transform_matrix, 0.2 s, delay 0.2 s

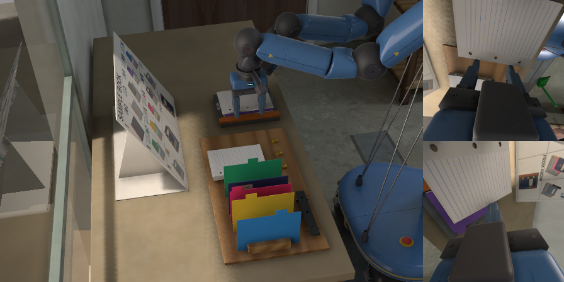R 629 -42 92, 64 5 -77, 77 0 64, 0. L 628 90 89, 0 -2 -100, -100 -1 0, 60. Base. Camera 877 1412 1109, -8 -76 -64, -99 14 -5
right matrix: -0.034 0.767 0.640 0.629 0.999 0.002 0.051 -0.042 0.038 0.641 -0.766 0.092; gripper: 0.000
left matrix: 0.010 -1.000 0.000 0.628 -1.000 -0.010 -0.016 0.090 0.016 0.000 -1.000 0.089; gripper: 0.060
base: 0.000 0.000 0.000

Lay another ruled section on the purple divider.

right matrix: -0.038 0.768 0.640 0.617 0.998 0.001 0.058 -0.086 0.044 0.641 -0.766 0.088
left matrix: 0.004 -1.000 -0.001 0.617 -1.000 -0.004 -0.030 0.039 0.030 0.001 -1.000 0.085
